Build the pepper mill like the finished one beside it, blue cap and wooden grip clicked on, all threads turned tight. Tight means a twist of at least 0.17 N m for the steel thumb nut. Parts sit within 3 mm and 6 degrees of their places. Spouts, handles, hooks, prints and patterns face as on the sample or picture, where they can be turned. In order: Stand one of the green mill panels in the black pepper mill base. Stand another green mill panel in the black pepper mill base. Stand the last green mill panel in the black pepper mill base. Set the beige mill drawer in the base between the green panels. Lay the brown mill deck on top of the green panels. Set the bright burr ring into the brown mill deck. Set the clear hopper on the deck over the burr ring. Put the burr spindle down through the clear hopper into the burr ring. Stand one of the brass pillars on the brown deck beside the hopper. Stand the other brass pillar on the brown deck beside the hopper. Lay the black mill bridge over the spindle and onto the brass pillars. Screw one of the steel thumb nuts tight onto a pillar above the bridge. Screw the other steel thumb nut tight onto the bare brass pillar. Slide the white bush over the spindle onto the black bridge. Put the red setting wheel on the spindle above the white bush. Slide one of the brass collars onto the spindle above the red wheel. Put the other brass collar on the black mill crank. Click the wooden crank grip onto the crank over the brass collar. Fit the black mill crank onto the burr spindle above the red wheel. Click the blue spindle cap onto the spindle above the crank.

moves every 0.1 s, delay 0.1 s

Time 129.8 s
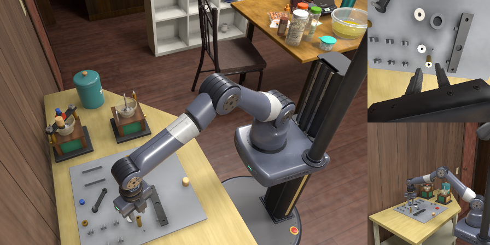C546 R457723359500600500570500571030e521633405

R500499502
hold
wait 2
R501507502
R501515502
R501519502
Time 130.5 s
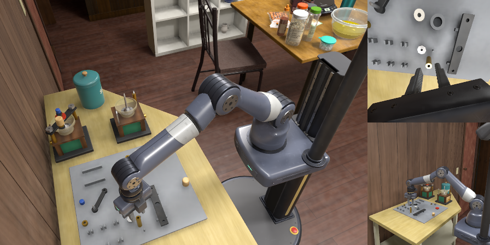C546 R457726359500600500570500571030e520634405

R501518501500500501500
R501514501
R501509501
R501504501
hold
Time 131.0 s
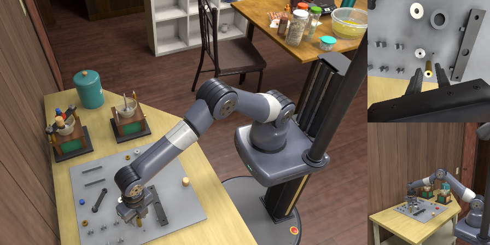C546 R457733359500600500570500571030e519636404

hold
R500499501500500500470
hold
hold
hold
hold
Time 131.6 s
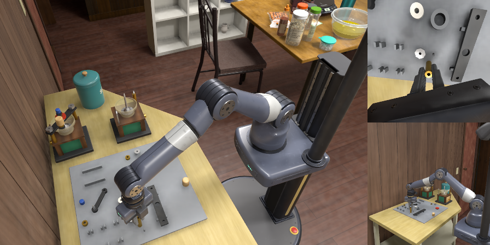C546 R457733359500600500570500571014e519637404

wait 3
R501490501
R501481503
R498476511500502500500
R494477522500505500500
R490475536500509500500
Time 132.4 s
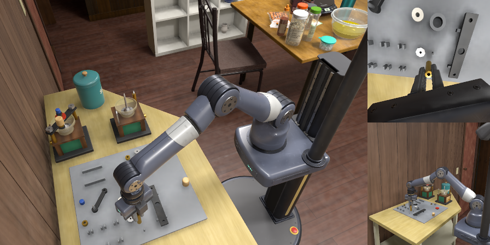C546 R457726362500600500572500570014e520632407

R487475547500513500500
R485475554500514500500
R485476557500514500500
R484477557500515500500
R484478556500515500500
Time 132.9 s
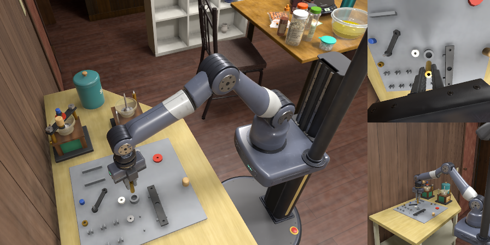C546 R449713388500600499586501551014e520623422

R484478556500514500500
R485477556500514500500
R485478555501515500500
R485478556501515500500
R485478556500514500500
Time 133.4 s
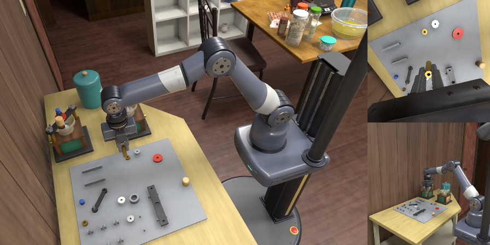C546 R440702418500600500597500525014e519620436

R484477557500514500500
R485478555501514500500
R485479556501515500500
R486482552500514500500
R487485548500512501500
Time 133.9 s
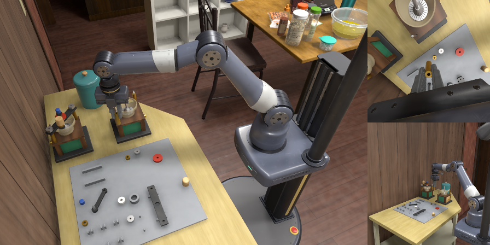C546 R431690448500600500600500498014e514624449

R490491537500509501500
R494497525500507500500
R498500512
hold
hold
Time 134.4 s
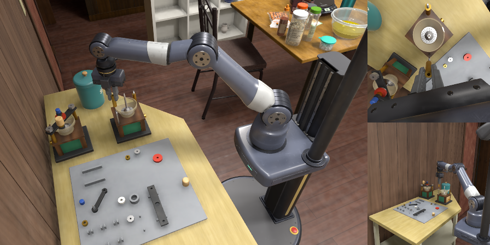C546 R426687462500600500599500485014e511629455

hold
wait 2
R502499499
hold
hold
R501499500
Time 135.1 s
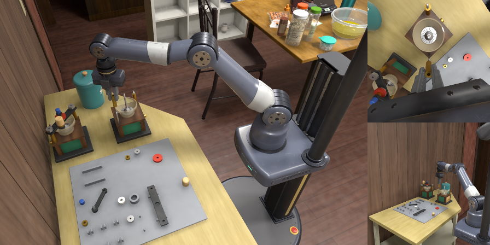C546 R427687462500600500599500485014e511628455

hold
R501500500
R502504499
R502509498
R502511498
R502511499
R501506500
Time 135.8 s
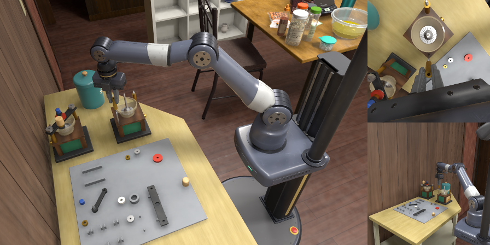C546 R427692461500600500599500485014e511628454

hold
hold
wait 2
R501501501
R501503501
R501505500
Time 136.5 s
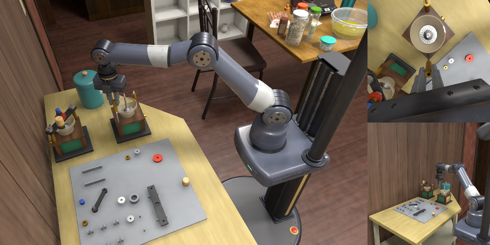C546 R427693461500600500599500485014e511629454

R502504500
R502504500
R501503500
R501504500
R501504500
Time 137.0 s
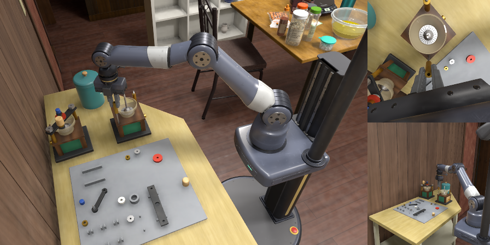C546 R427696461500600500599500485014e511629454

R501504500
R501499500
hold
hold
hold
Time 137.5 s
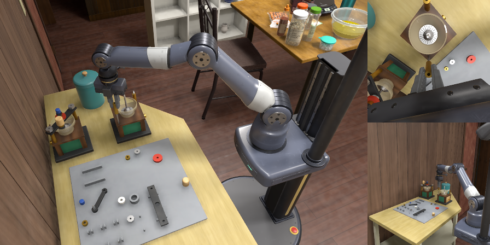C546 R427697461500600500599500485014e511629454

hold
hold
R502500502
R502501503499500501500
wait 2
R501500501
R500500501
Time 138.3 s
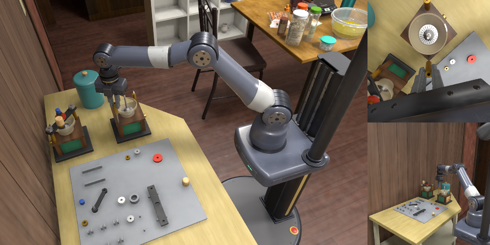C546 R427697461499600498599501485014e511629455

R500500500
R500499499
R501498498
hold
R502499500
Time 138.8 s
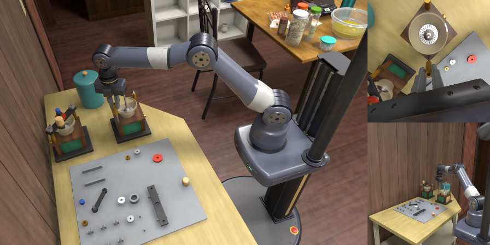C546 R427697461499600499599501485014e511629454

hold
R502500501
hold
hold
hold
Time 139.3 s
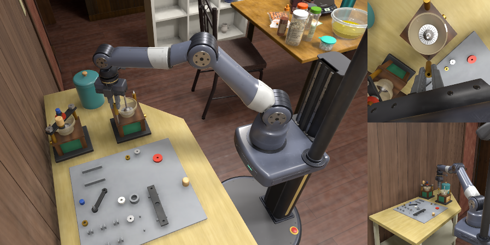C546 R427698461499600499599501485014e511629455

hold
hold
hold
R501499501
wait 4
R502500500
R502501500
hold
hold
hold
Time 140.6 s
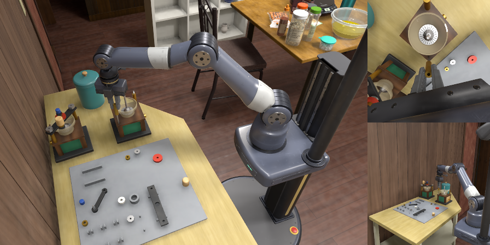C546 R427698461499600499599501485014e511628455

R501507500
R501515500500500499500
R502519500
R502518500
R502517500
R502517500
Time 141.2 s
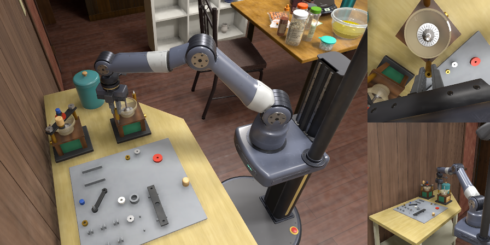C546 R427707461499600499599500485014e509631455

R502512501
R502507501
R502503501
hold
hold
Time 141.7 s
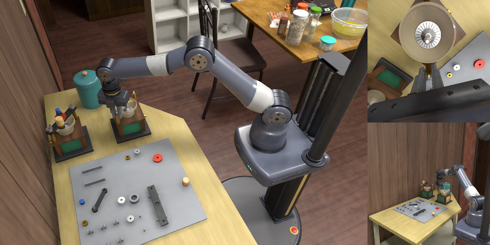C546 R427711461500600499599500485014e508632455

R502500500
R501499500500500500511
hold
hold
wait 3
R502488501
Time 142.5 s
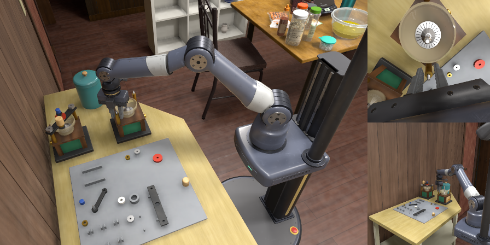C546 R427711461500600499599500485025e508632455

R502477500500500500516
R503465498
R505462492500499500500
R514472476500496500500
R523490459500493500500
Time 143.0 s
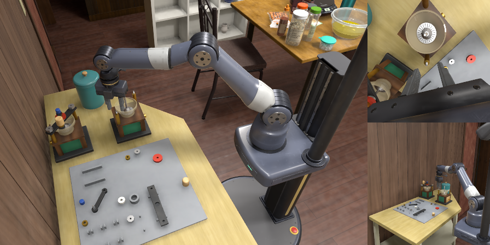C546 R429696456500600499599500488041e513626452

R526505451500491500500
R527514451500491500500
R527519450500491500500
R527519451500492500500
R527518451500492500500
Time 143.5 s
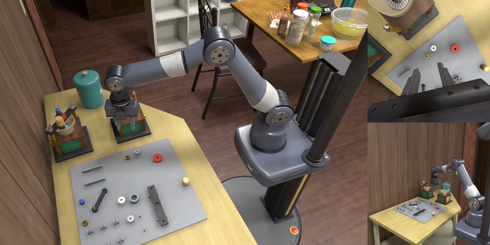C546 R443704430500600500600500504041e523617440

R527518452500491500500
R527519452500491500500
R527519451500491500500
R526518451500491500500
R527519451500491499500
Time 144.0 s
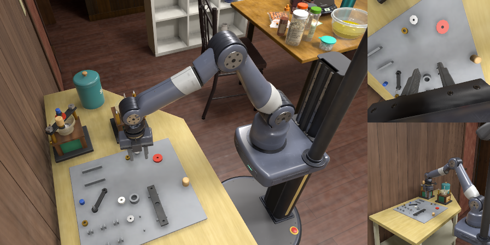C546 R458714403499600501598500521041e528615429

R527519452499492499500
R526520453499492500500
R523523458500492500500
R520526466500494500500
R512524479499496500500
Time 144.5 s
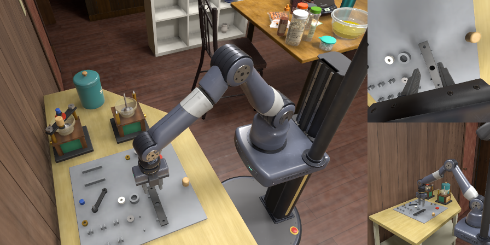C546 R471726380500600501594500535041e529619416

R506520491
R502512498
R501503500
hold
hold
hold
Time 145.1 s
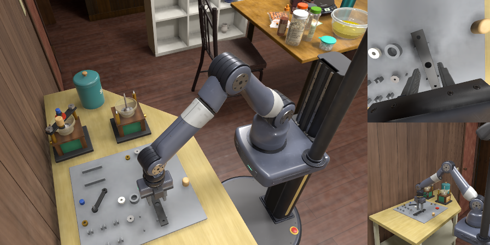C546 R472732377500600500593500536041e527621413

hold
R500499502
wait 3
R500509501
R500518501
R501518501
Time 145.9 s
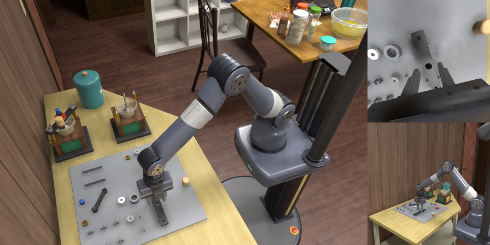C546 R472736377500600500593500536041e526623412

R501512501
R501506501
hold
hold
R500499501500499500460
hold
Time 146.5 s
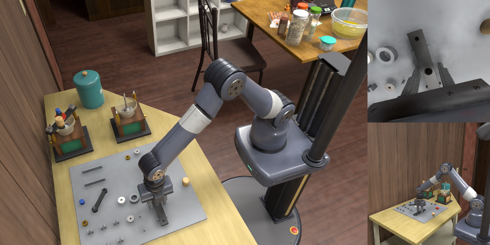C546 R472740377500600500593500536041e524625411

hold
R501499501
hold
hold
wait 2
R501490501
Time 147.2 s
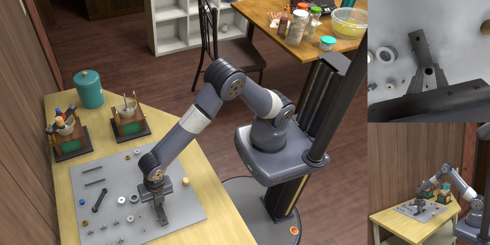C546 R472740377500600500593500537026e524625411

R500480504500501500500
R496471514500503500500
R491467526500506500500
R487466538500508500500
R483467547500510500500
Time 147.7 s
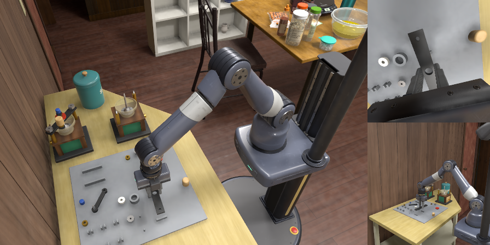C546 R468725387500600500596500530026e528618420

R481469552500512500500
R481472553500512500500
R481474554501512501500
R481476554501512501500
R481475554500512500500
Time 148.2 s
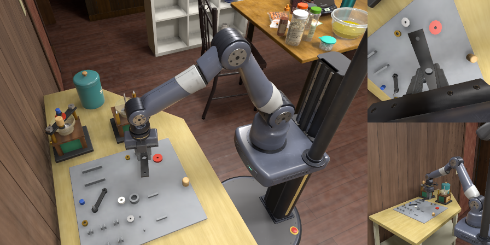C546 R457711415499600500600501508026e529612434

R481475555500512500500
R481475554500512500500
R481476553501512500500
R480475554501512500500
R481476553500512500500
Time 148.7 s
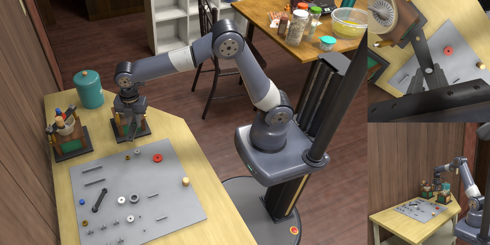C546 R446697444500600500599500485026e526613446

R481476555500512500500
R481479554500512500500
R482483551501511501500
R484489547501510501500
R488499534500508500500
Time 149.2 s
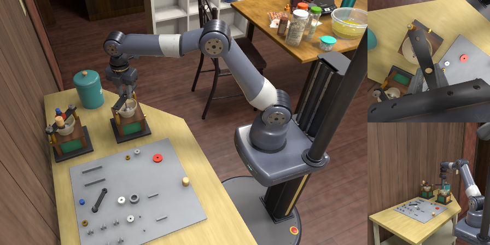C546 R436687472500600500593500464026e519621458

R493507521500505500500
R498507508
hold
R501499500
hold
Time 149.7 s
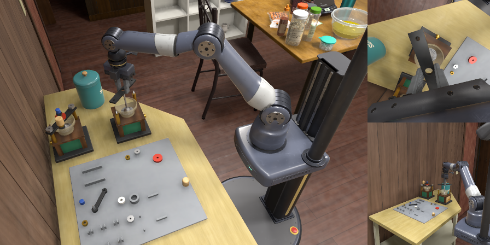C546 R433690477500600500592500460026e516624461

hold
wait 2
R502499499
R502499498
hold
hold
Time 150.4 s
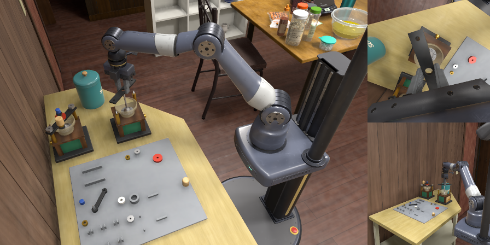C546 R434690477500600500592500460026e516624461

hold
R502508500500501500500
R502517500
R501521501
R501519501
R501516500
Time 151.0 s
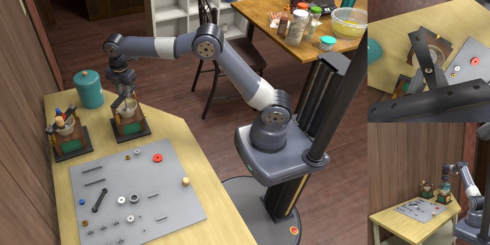C546 R434698477500600500591500459026e515625461

R501512500500500500500
R501507500
hold
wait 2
R501500500
R501501500
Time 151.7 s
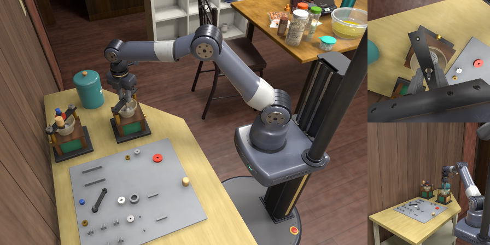C546 R434702477500600500591500459026e515626461

R501503500
R501504500
R502504500
R502504500
R501504500
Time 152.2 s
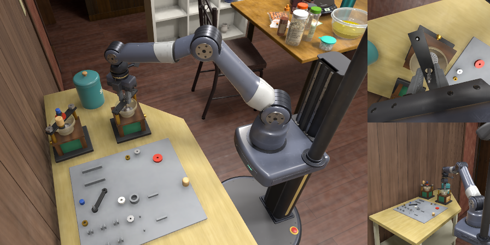C546 R434704477500600500591500460026e514626461

R501504500
R501504500
R501504500
R501504499499499500500
hold
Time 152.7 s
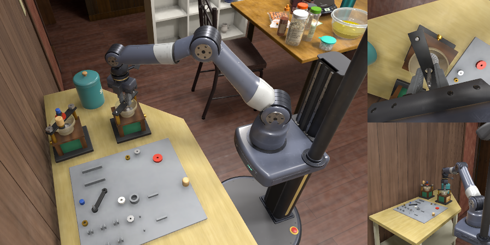C546 R434706477500600500591500460026e514627461

hold
R502500499
R502499499500500500511
hold
hold
hold
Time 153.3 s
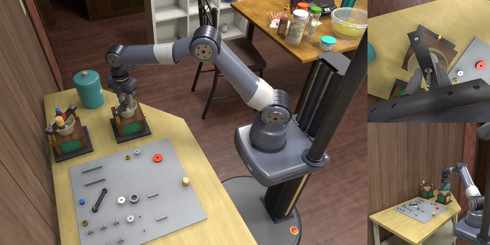C546 R434707477501600500592500460037e514626461

hold
hold
R501487500
R501473499500499500500
R503457496500496500500
R504449492500490499500
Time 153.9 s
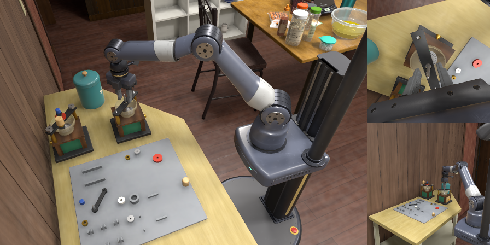C546 R434696476501600500593499462037e516624461

R507456483499477498500
R510471473498465498500
R512494467498458497500
R513514465498455497500
R513526465497455497500
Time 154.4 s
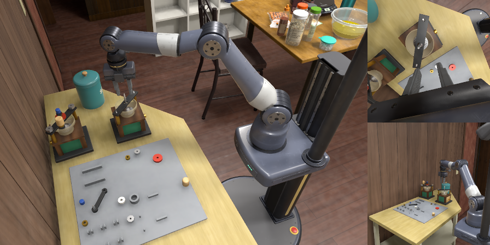C546 R439686462505600499597495525037e519620454

R513530465496454497500
R513535466495454498500
R512539468495456498500
R511546471495461498500
R510554475495467498500
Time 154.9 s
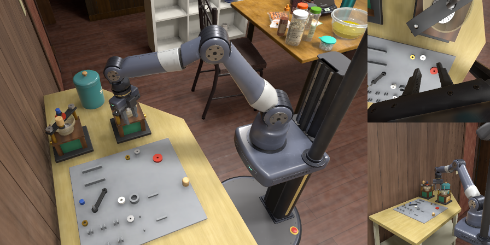C546 R445707444512599497548497588037e518621447

R508556482496477499500
R504551489498486500500
R503541495499493500500
R502528499
R501513500500499501500
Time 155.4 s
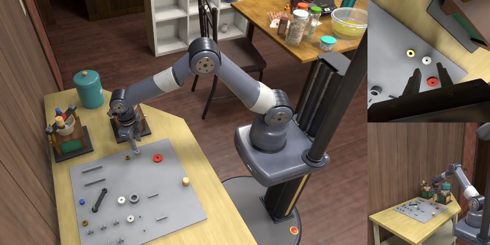C546 R447731438514599497524500597037e511629444

hold
R501499500
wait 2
R501499501
R501499502
R500499502
hold
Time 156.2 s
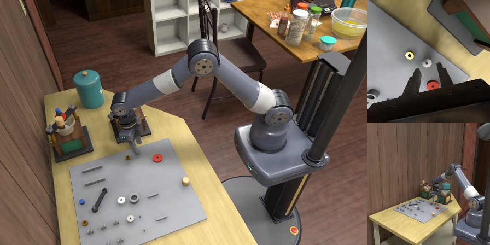C546 R447732439513599497524500597037e510629445

hold
hold
R501502500501501504500
R500507499502501508500
R499512498502501509500
R499516498502501508500
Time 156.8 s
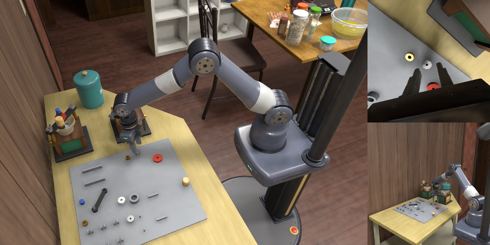C546 R447735438506600499525500597037e512627444

R499515500501501505500
R500512500
R501507501
hold
hold
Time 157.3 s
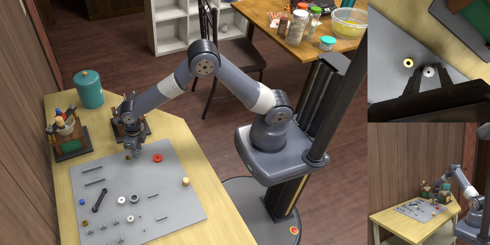C546 R446741438500600500526500597037e511628443

R501499500500500500462
hold
hold
hold
hold
